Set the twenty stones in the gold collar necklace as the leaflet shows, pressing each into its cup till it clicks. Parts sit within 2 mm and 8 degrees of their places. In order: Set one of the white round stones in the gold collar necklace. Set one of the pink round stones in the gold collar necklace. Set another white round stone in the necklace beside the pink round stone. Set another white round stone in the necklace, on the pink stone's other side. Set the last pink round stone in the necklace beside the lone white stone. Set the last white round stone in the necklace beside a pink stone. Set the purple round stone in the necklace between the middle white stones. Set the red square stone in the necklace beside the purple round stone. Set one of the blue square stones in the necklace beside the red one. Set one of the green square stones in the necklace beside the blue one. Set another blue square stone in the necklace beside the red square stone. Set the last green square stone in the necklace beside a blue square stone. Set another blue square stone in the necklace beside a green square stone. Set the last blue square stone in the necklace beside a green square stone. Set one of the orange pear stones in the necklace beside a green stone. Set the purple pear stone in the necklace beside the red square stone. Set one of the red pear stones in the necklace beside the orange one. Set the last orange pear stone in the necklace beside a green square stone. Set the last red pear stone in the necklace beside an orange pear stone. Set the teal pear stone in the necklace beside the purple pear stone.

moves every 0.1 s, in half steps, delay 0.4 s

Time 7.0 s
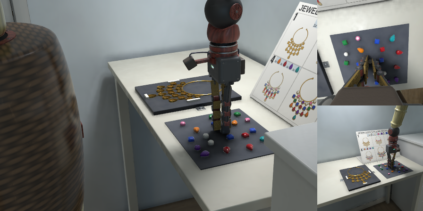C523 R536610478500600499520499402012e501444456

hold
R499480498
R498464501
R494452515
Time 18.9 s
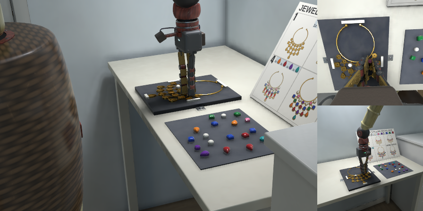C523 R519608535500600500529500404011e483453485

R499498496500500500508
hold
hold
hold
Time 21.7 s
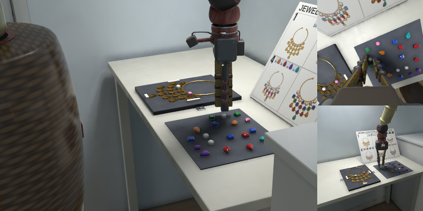C523 R539605499500600500494500400019e497445464

R499508498
hold
hold
R499496498500502498481
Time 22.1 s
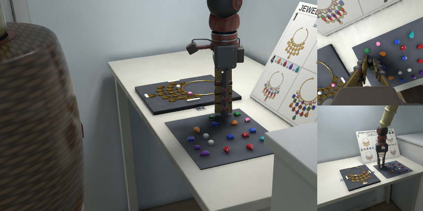C523 R539610498499600499494499400019e498449465

hold
R499496498500500500500
R500496498
hold
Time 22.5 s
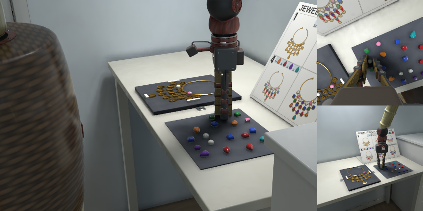C523 R539611498500600500494500400019e498449465

hold
hold
hold
hold
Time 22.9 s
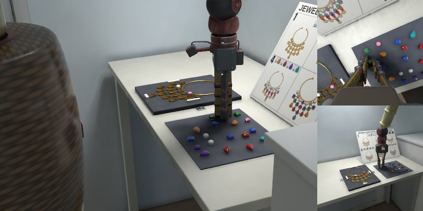C523 R539611499500600499494499400012e498449465

hold
hold
hold
R499480498
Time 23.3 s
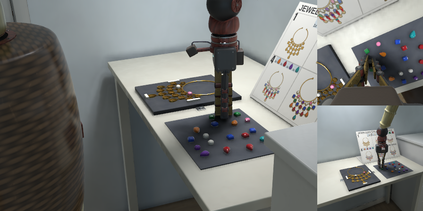C523 R539611498500600500493500400011e498449465

R498464500
R491452512502502500500
R480456526500504500500
R470464548500506500500
R458474566500508500500
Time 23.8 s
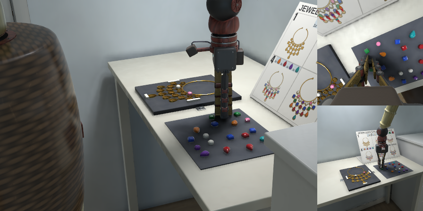C523 R539609499500600500494500400011e497446465

R450484583500510500500
R444490590500510500500
R443494594501512502500
R444496592502512500500
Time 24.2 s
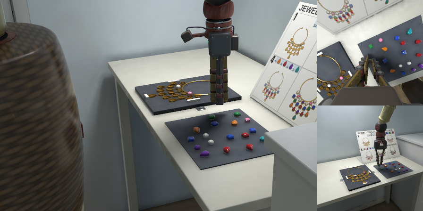C523 R535601506500600500490500400011e492442469

R448498580502510500500
R457498568502508500500
R471496547502506500500
R482496526502504500500
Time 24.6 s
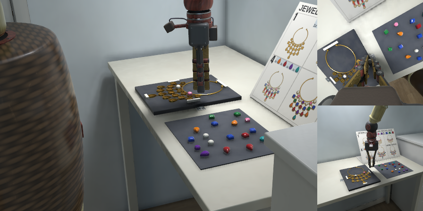C523 R524600525500600499482499402011e483444479

R489496512
hold
hold
hold
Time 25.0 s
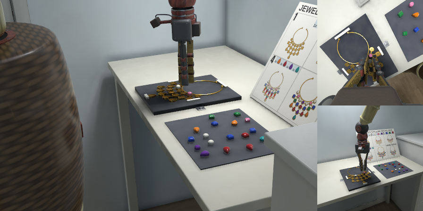C523 R516600538501600499477499403011e478447485

R501514496
R501530496
R499532496
R500520500
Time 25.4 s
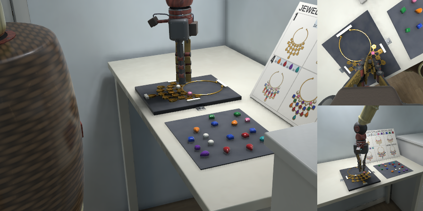C523 R515600539500600500477500403011e478447485

R500510498
R499506496
R499504496
R499504498
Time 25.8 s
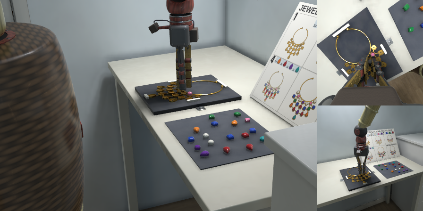C523 R515606539500600499477499403011e479452486

hold
hold
R499510498
R499516498
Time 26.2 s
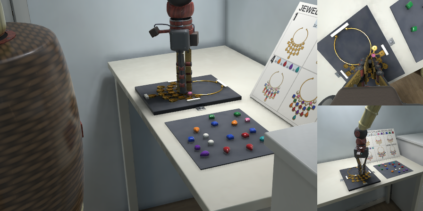C523 R515608539500600500477500403011e479453487

R499518498
hold
hold
R501508496
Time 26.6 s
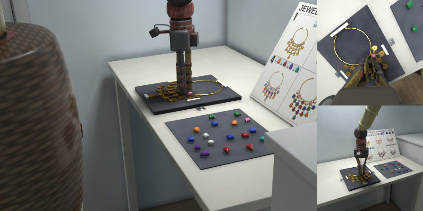C523 R515608539500600500477500403011e480454487

R501500496500500500510
R501498496500500500508
hold
hold
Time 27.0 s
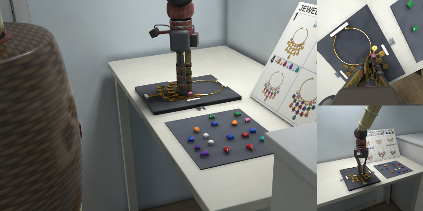C523 R515608539500600500477500403011e480454487

R499494496
R499482496
R499468496
R500462482502502500500
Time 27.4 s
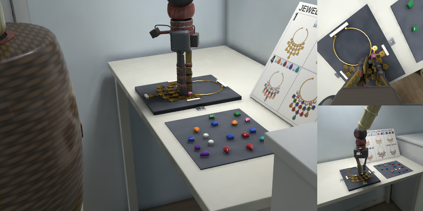C523 R515608539500600499477499403019e480454487

R502468457500506500500
R509476428500510500500
R512482406500514500500
R514488386500518500500
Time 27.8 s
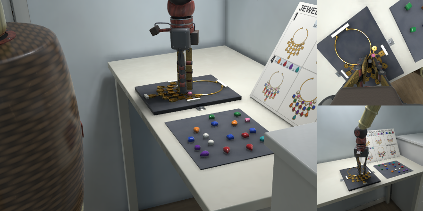C523 R516605539500600500477500403019e479449485

R515494374500520500500
R516498370500520500500
R516498370498518500500
R516502370498518500500
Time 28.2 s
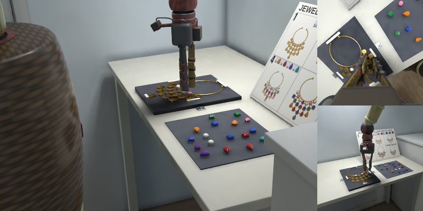C523 R517601523500600500469500405019e482441476

R515508372498518500500
R515512384498518500500
R511512402498514501500
R508510430498510500500
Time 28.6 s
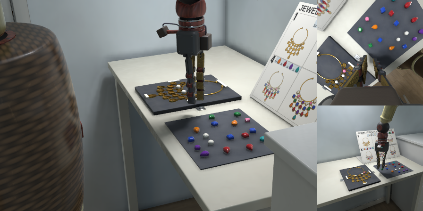C523 R521600497500600501456501410019e488435463

R504510456498506500500
R503504480
hold
hold
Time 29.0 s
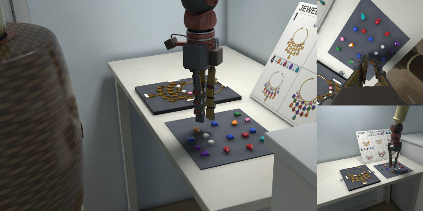C523 R524603475500600501446500416019e494435453

R499496498500502500500
hold
R499498498
hold
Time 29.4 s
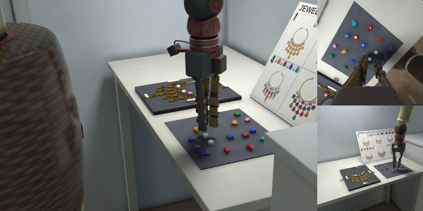C523 R524604472500600500445500417019e495435452

hold
hold
R500498500
hold
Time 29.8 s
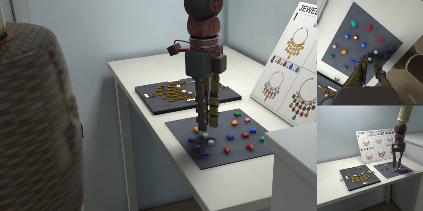C523 R524604471500600500444500417019e495435452

hold
R499496498
hold
R499502498
R499512496
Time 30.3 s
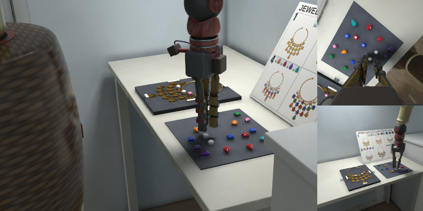C523 R524605472500600500444500417019e495436452

R499520496
R501522496
R500518498
R499512498
hold
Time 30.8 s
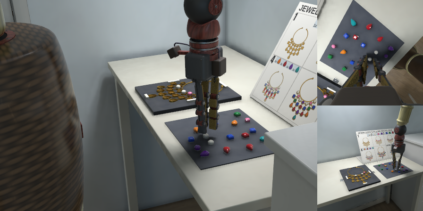C523 R524607472500600500444500417019e496438453

hold
R499496498500500500481
hold
hold
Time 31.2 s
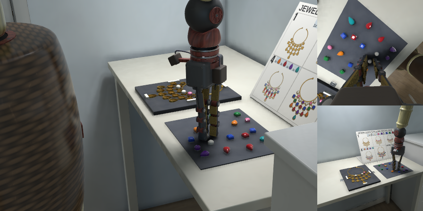C523 R524610472500600500444500417019e497441453

hold
hold
hold
hold
hold
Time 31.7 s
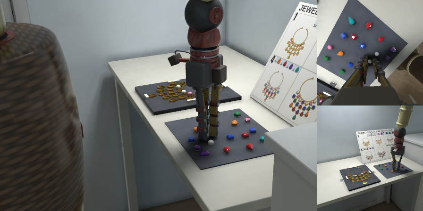C523 R524610472500600500444500417013e497441454

hold
hold
R499480498
R500464500
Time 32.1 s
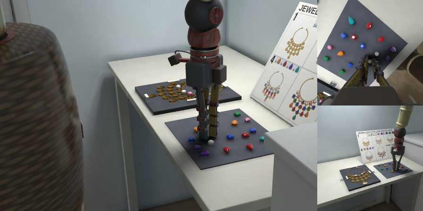C523 R524610472500600500444500417011e497441454

R501454515
R497460530500502500500
R500466560500504500500
R499474582500506500500
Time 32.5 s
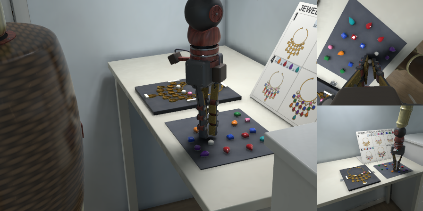C523 R524607472500600500444500417011e496438453

R502484599500508500500
R500492607502508500500
R500494613502508500500
R498494613502508500500
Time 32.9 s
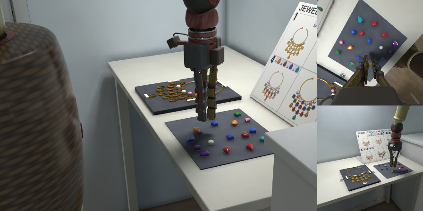C523 R524600485500600499441499419011e492434458

R499496611502510500500
R501496609504510501500
R500498598502508500500
R499496582502506499500
